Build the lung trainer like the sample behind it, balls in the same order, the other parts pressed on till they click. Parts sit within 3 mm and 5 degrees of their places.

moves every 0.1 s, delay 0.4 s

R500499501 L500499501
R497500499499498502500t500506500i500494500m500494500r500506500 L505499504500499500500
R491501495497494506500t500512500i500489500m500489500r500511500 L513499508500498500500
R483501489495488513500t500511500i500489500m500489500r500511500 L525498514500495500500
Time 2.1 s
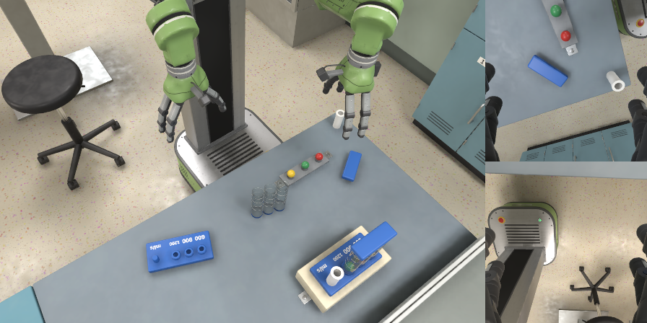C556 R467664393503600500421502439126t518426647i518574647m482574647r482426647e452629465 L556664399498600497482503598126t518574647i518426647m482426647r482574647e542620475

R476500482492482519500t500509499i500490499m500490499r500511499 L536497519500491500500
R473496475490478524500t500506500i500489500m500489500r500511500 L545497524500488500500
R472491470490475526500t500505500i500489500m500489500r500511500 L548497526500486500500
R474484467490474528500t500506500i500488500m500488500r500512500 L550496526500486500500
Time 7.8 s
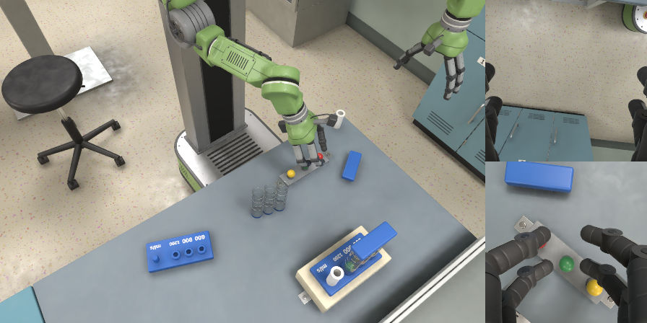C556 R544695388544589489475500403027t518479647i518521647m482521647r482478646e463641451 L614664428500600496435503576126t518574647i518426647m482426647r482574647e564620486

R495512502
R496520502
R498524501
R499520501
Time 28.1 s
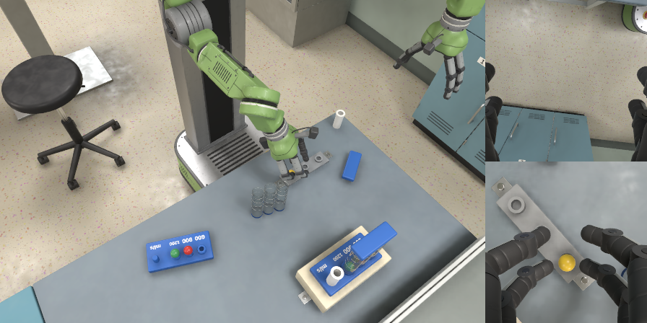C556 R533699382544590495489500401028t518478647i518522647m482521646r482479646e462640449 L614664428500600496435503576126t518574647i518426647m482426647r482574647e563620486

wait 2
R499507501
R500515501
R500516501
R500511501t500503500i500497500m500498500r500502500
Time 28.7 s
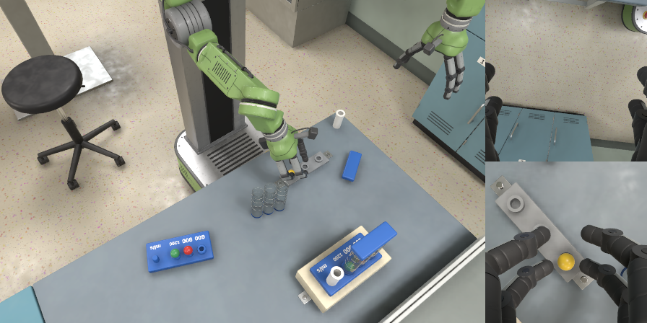C556 R532699382544590495489500401028t518478647i518522647m482521646r482479646e461640449 L614664428500600496435503576126t518574647i518426647m482426647r482574647e564620486

R499507501t500505500i500495500m500496500r500504500
Ri500495500m500496500
R499500501t500501500i500499500m500499500r500501500
R499500501t500504499i500494498m500494499r500506499
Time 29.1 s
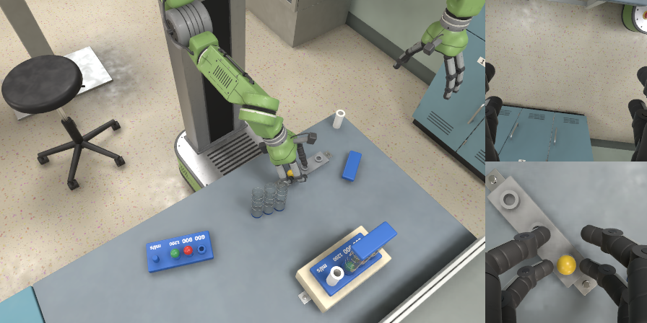C556 R533705382544590495489500401028t518478647i518522647m482521646r482479646e462640449 L614664428500600496435503576126t518574647i518426647m482426647r482574647e564620486

Rt500507497i500489496m500489496r500510496
Rt500509497i500487495m500487495r500513495
R499498501
R496492501i500496498
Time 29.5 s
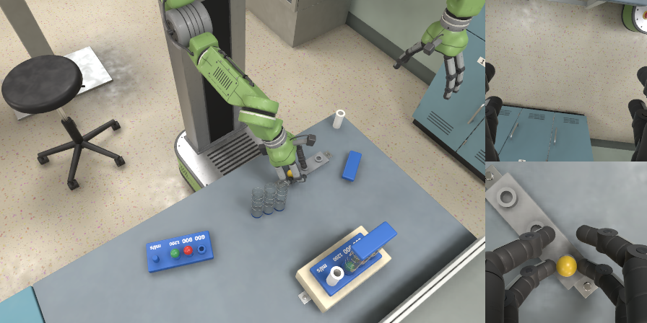C556 R532706382544590495489500401019t518483647i518518647m482518646r482482646e462641449 L614664428500600496435503576126t518574647i518426647m482426647r482574647e563620486

R491483501t500493503i500510504m500500501r500501501
R483472501500501499500
R476465500500502499500i500509504m500499501r500501501
R467464496500503499500
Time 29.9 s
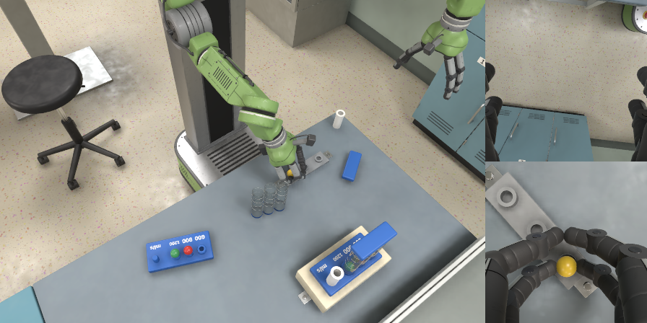C556 R532706382544590495489500401000t518491644i518506642m482516646r482484646e462641449 L614664428500600496435503576126t518574647i518426647m482426647r482574647e564620486

R460468492500504499500m500497500r500502500
R455476486500504500500m500497499r500503500
R452483481500504500500m500497499
R454488474500504499500m500497499r500504499
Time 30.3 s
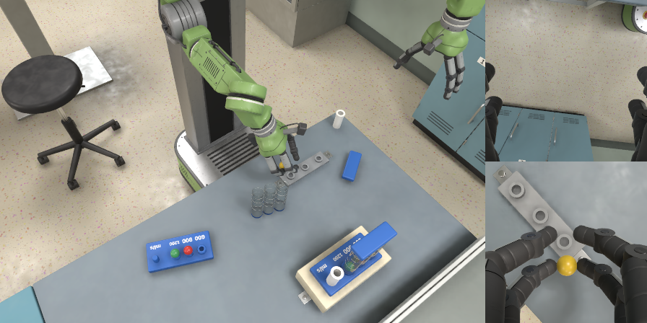C556 R524694382545589494487499401015t518484647i518515646m482518647r482482647e458640452 L614664428500600496435503576126t518574647i518426647m482426647r482574647e564620486

R457491468500505499500m500497499
R462492462500505500500m500496499r500504498
R466492459500504500500r500504498
R471492456500504500500m500496498r500504498
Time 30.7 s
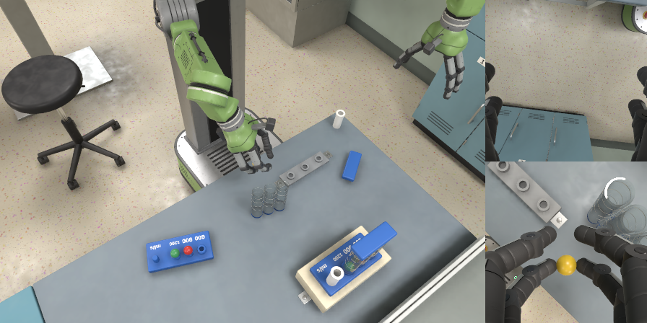C556 R506685375546589491481500402016t518484647i518516647m482517647r482482648e455638455 L614664428500600496435503576126t518574647i518426647m482426647r482574647e564620486

R473493454499505500500
R475495453499505500500m500495498r500505498
R476499453499505500500
R478509456499505499500
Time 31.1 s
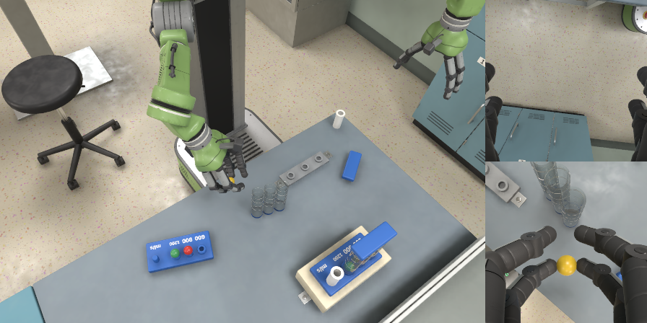C556 R490681358546588488475500403016t518484647i518516647m482517647r482483647e454636444 L614664428500600496435503576126t518574647i518426647m482426647r482574647e564620486

R480521461499505499500
R486532473499504500500
R492538485499504500500m500494498r500505498
R498533496
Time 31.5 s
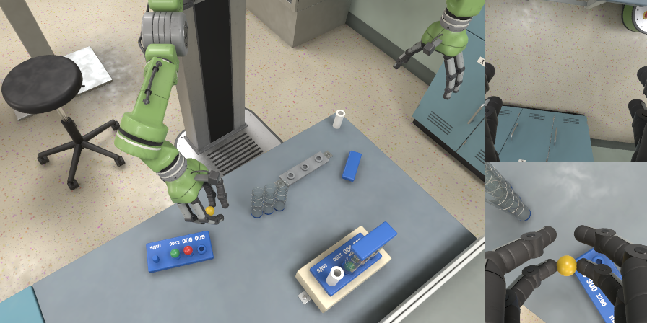C556 R480681338546587485469500405016t518484647i518516647m482517647r482483647e452631427 L614664428500600496435503576126t518574647i518426647m482426647r482574647e563620486

R500523501r500506498
R501511503
hold
Rm500493498
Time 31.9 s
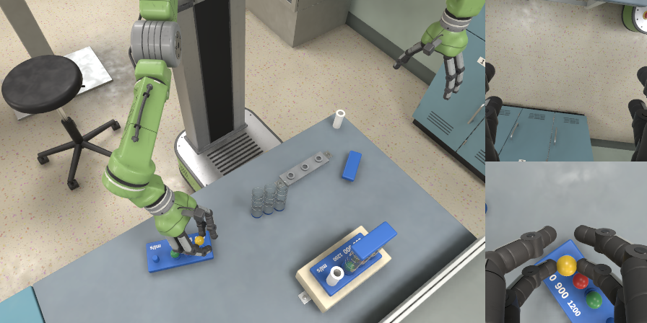C556 R474694327547587483464501407016t518484647i518516647m482517647r482483647e450628415 L614664428500600496435503576126t518574647i518426647m482426647r482574647e563620486

hold
hold
Rr500507498
hold
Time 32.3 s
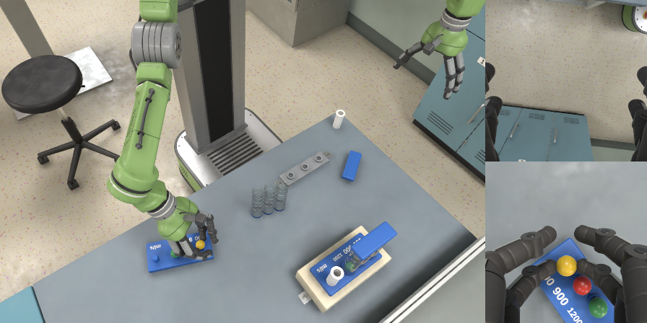C556 R475699328546587482463500407016t518484647i518516647m482517647r482483646e450629415 L614664428500600496435503576126t518574647i518426647m482426647r482574647e563620486

Rm500493498
R501498501
hold
Rm500492498r500508499
hold
R500502502r500508498
R499508502
R499511502m500492497
R499509502r500508497
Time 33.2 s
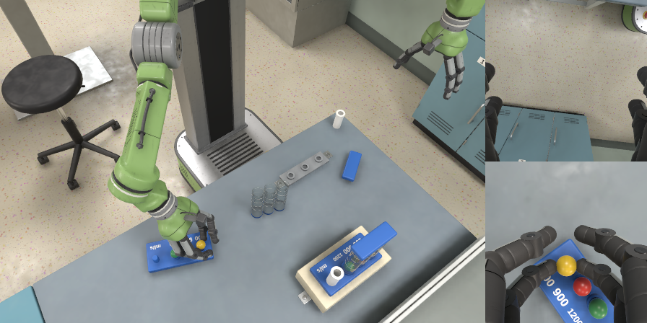C556 R475699328546587482463500407016t518484647i518516647m482517647r482483647e450629415 L614664428500600496435503576126t518574647i518426647m482426647r482574647e563620486

R500506501t500495500i500505500m500497497r500503497
R500503501i500506500m500499497r500501497
R500500501m500500498
Rt500498500m500500499r500500498
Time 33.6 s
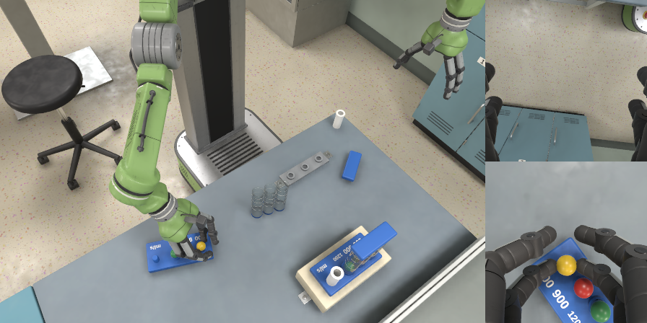C556 R475702328546587482463500407016t518484647i518516647m482517647r482483647e450629414 L614664428500600496435503576126t518574647i518426647m482426647r482574647e563620486

Rm500501500r500500499
Rr500499500
Rm500501500r500498500
Rm500502501r500498501
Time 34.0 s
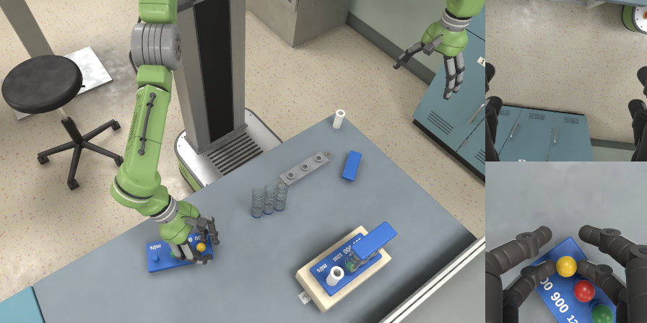C556 R475704328546587482463500407025t518479647i518520647m482518645r482482645e450629414 L614664428500600496435503576126t518574647i518426647m482426647r482574647e563620486

Rm500503501r500497501
R500496501r500498502
R500488501
R500477502t500496500i500504500m500504501r500496501
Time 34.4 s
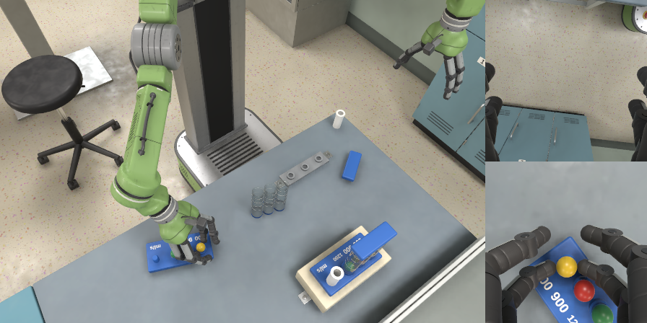C556 R475704328546587482463500407027t518479647i518522647m482519645r482481645e450629414 L614664428500600496435503576126t518574647i518426647m482426647r482574647e563620486

R500463502500501500500e501501507
R502451502t500497500i500503500e502500507
R506445505500502500500
R512446510500502500500
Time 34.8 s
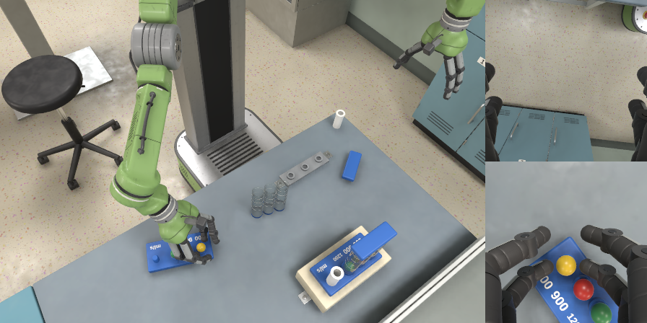C556 R475702327546587482463500407027t518479647i518522647m482521646r482479647e450629414 L614664428500600496435503576126t518574647i518426647m482426647r482574647e563620486

R523455518501502500500
R534466525501502500500
R542482530501502500500
R546495533500502500500
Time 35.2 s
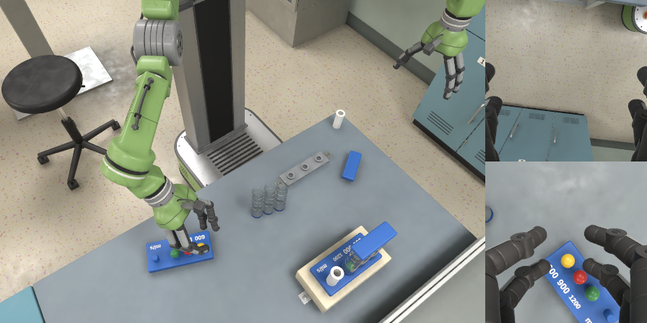C556 R475683328546587480461500408034t518475647i518525647m482524647r482475647e450629418 L614664428500600496435503576126t518574647i518426647m482426647r482574647e563620486

R548503535500502500500
R547506535501502500500
R546506535501503499500
R545506536500503499500
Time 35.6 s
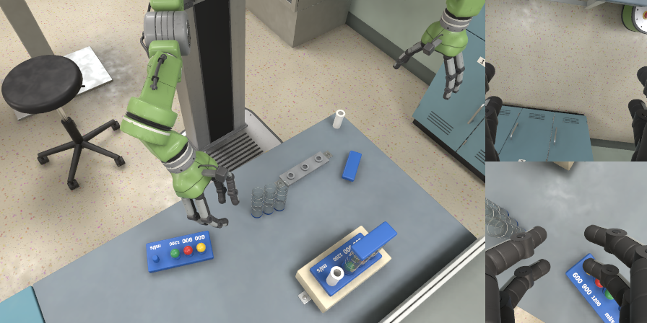C556 R488669337544587479458500409034t518475647i518525647m482525647r482475647e455629426 L614664428500600496435503576126t518574647i518426647m482426647r482574647e563620486

R543506538
R540506540500502500500e503507521
R538506543e501507521
R535506545500502500500e498506521
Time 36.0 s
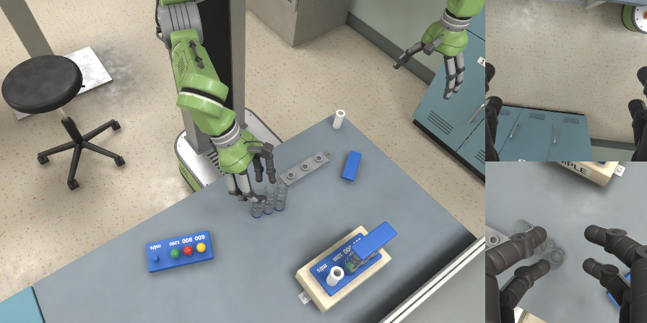C556 R511672353543587477454500411034t518475647i518525647m482525647r482475647e460634441 L614664428500600496435503576126t518574647i518426647m482426647r482574647e564620486

R532505547500503499500e496504520
R530506549e495503519
R529505550501502500500e495502515
R528505550501502500500
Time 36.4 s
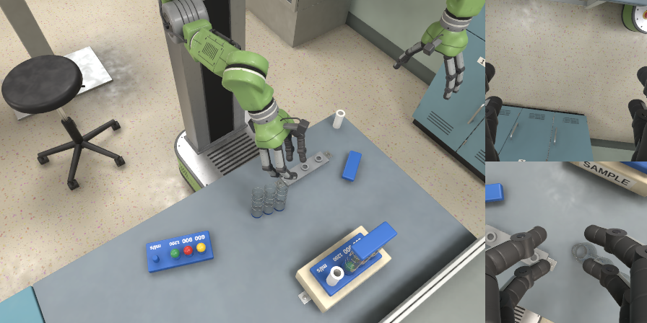C556 R526674368542588476451499413034t518475647i518525647m482525647r482475647e461636448 L614664428500600496435503576126t518574647i518426647m482426647r482574647e564620486

R528505550500502500500
R528505550500502499500
R528505550501502499500
R527507549501503500500
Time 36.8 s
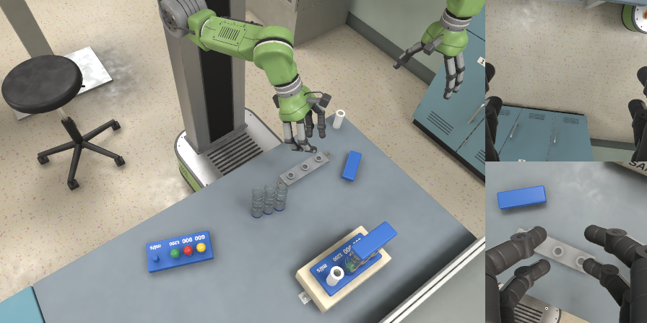C556 R539676388541588474448499415034t518475647i518525647m482525647r482475647e459637456 L614664428500600496435503576126t518574647i518426647m482426647r482574647e564620486

R527510549
R526516546500502500500
R521525537500502499500
R514531527
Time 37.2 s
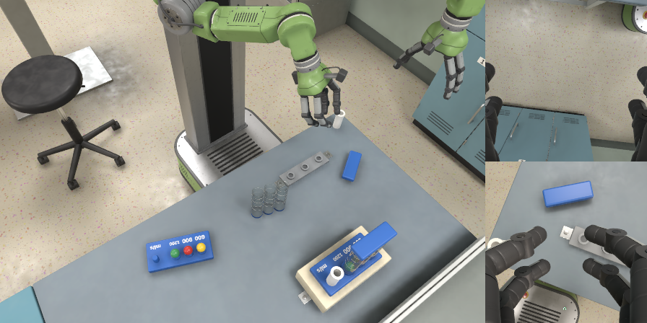C556 R551679409540588473445499417034t518475647i518525647m482525647r482475647e458637460 L614664428500600496435503576126t518574647i518426647m482426647r482574647e564620486

R506528515
R501519505501500500500
R499509500
hold
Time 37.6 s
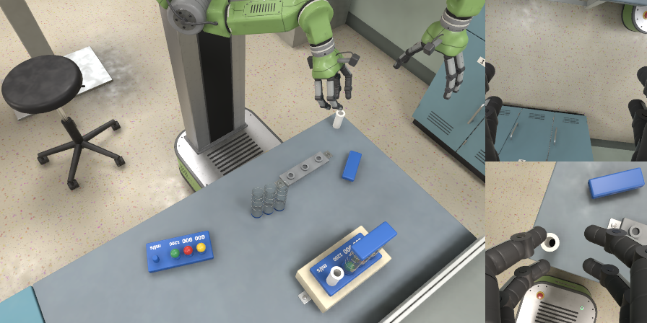C556 R562686428538588471442499419034t518475647i518525647m482525647r482475647e463638460 L614664428500600496435503576126t518574647i518426647m482426647r482574647e564620486

R499500500
hold
R499502500
R498507500
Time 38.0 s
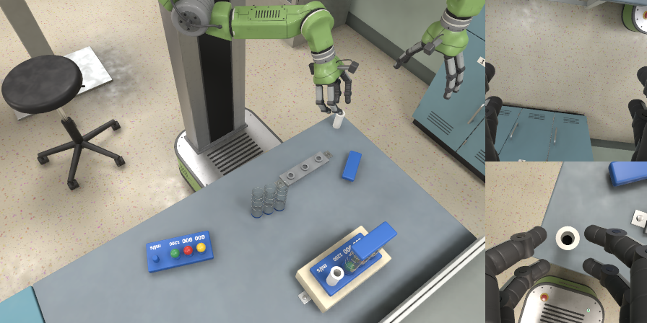C556 R564695432538588471441499419034t518475647i518525647m482525647r482475647e464639460 L614664428500600496435503576126t518574647i518426647m482426647r482574647e564620486

R497515500
R497522500
R497524500
R498518500500500499500
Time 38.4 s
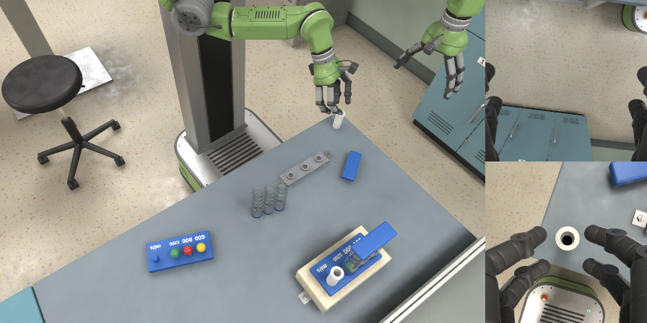C556 R565695432538588472442499419034t518475647i518525647m482525647r482475647e464639460 L614664428500600496435503576126t518574647i518426647m482426647r482574647e564620486

R499511501t500504500i500496500m500495500r500505500
R499505501t500505500i500495500m500494500r500506500
Rt500505500i500495500
R499500500t500505500i500495500m500495500r500506500
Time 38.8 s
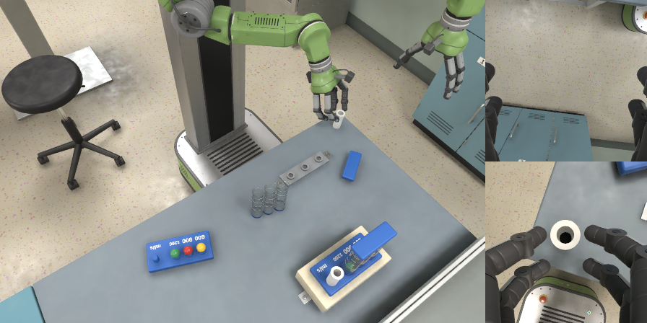C556 R564704431538588472441499419034t518475647i518525647m482525647r482475647e464640460 L614664428500600496435503576126t518574647i518426647m482426647r482574647e564620486

Rt500501500i500499500m500498500r500502500
Rt500505499i500494498m500493498r500507498
Rt500508497i500489496m500488496r500511496
Rt500510496i500486495m500486494r500514494
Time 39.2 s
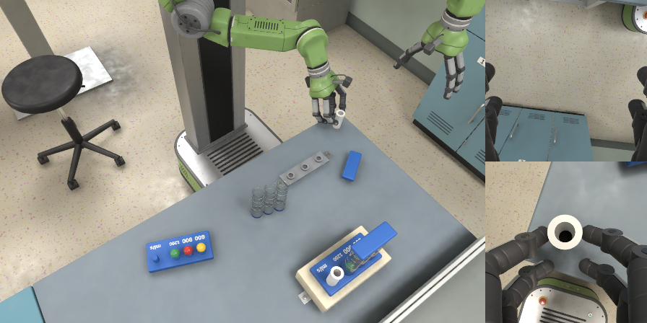C556 R564707432539588472441500419026t518479647i518521647m482520647r482480647e464641460 L614664428500600496435503576126t518574647i518426647m482426647r482574647e564620486

Rm500490496r500510496
Rt500509497i500487496r500506498
hold
hold
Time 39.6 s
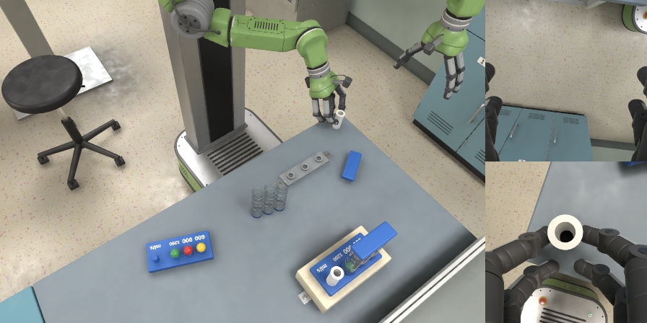C556 R564707431539588472441500419020t518483646i518518646m482513645r482487645e464641460 L614664428500600496435503576126t518574647i518426647m482426647r482574647e564620486

R498499500
hold
Rt500508497i500489496m500498499r500502499
Ri500489497m500498500r500501500
Rt500507498i500490497m500499500
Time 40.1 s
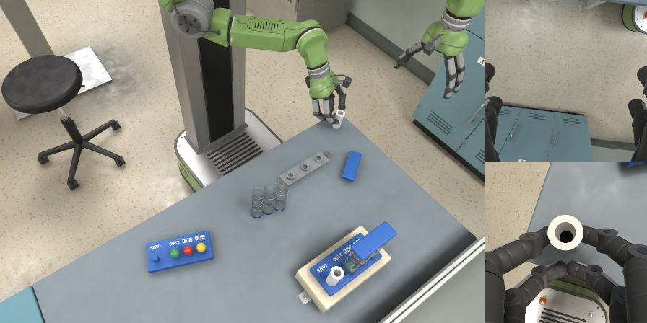C556 R564707432539588472441500419018t518483646i518517646m482507643r482494643e464641460 L614664428500600496435503576126t518574647i518426647m482426647r482574647e564620486

R499494500r500501500
R499485500t500506498i500491497m500499500r500500499
R499472501500501500500t500505499i500493498m500501501r500498501
R499460501t500504498i500495498m500503501r500497501
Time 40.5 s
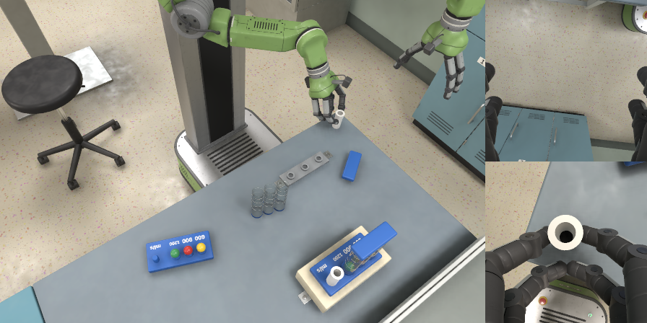C556 R563707431539588472441500419019t518483646i518517646m482507643r482493643e463641460 L614664428500600496435503576126t518574647i518426647m482426647r482574647e564620486

R499450500500502500500t500503499i500496499m500504501r500496502
R499446500500504500500t500503499i500497499m500504501r500496501
R497446496500505501500i500496499m500502501r500498501e508493499 Le501499499
R493447489500505501500t500506498i500492497m500497499r500503499
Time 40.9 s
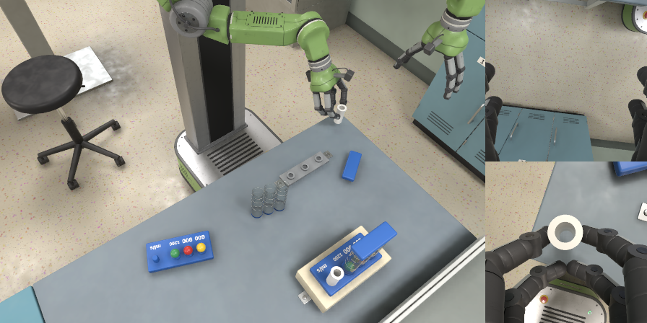C556 R564699431539588471441500419019t518483647i518517646m482508644r482492644e463640461 L614664428500600496435503576126t518574647i518426647m482426647r482574647e564620486

R486455478500504500500t500507497i500490496m500495498r500505498
R479466467500504500500i500490497
R473480459500505500500t500507498
R471492456500505501500m500498500
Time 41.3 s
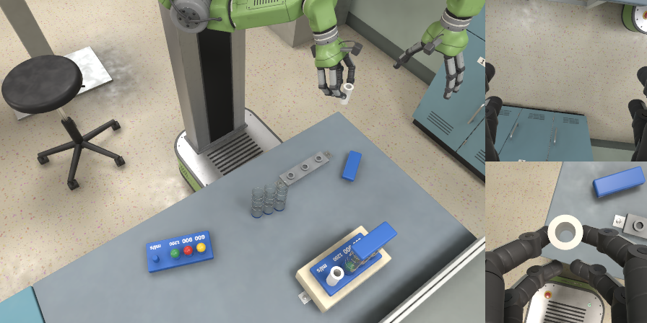C556 R563677430537588469437500422020t518482647i518518647m482511645r482489645e464636460 L614664428500600496435503576126t518574647i518426647m482426647r482574647e564620486

R470501455500505501500t500508497i500488496m500497499r500503499
R471504454499504500500t500507498i500490497m500499500r500502500
R470505454499504500500t500505498i500493498m500501501r500499501
R470505455499505500500i500494498m500503501r500497501
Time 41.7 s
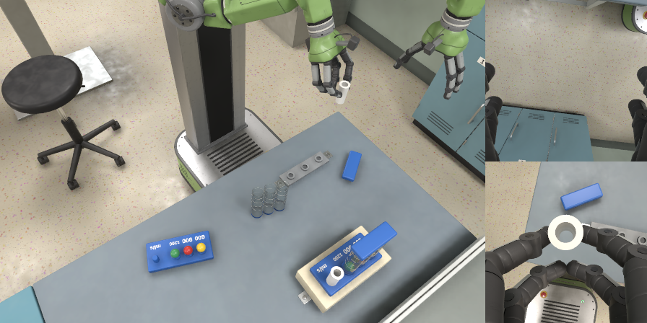C556 R554665416536588468432500426019t518483646i518517646m482507643r482493644e462634459 L614664428500600496435503576126t518574647i518426647m482426647r482574647e564620486

R470505455499505500500t500503499i500495499m500504501r500496501
R471505455499505500500i500496499m500504501
R470505455499505500500t500503499i500497499m500503501r500497501
R471505455500504500500i500496499
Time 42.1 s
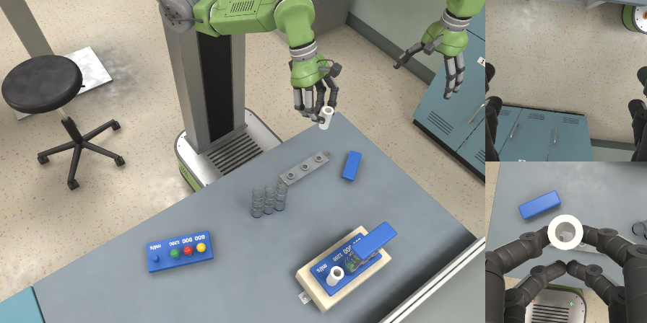C556 R541666396533588466428500431019t518483647i518517646m482507644r482492644e459634458 L614664428500600496435503576126t518574647i518426647m482426647r482574647e564620486

R471505455500504501500t500504499i500494498m500499500r500501500
R471505454499505501500i500493498
R468506456499505500500
R466506459499505500500i500495499
